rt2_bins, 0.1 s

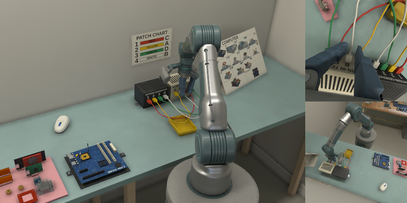R 642 -126 888, -1 1 -100, -22 98 1, 24. Base. Camera -843 512 1909, 79 -25 -56, -29 -96 2

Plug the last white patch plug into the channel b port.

0 127 128 135 134 124 128 136 128 128 128
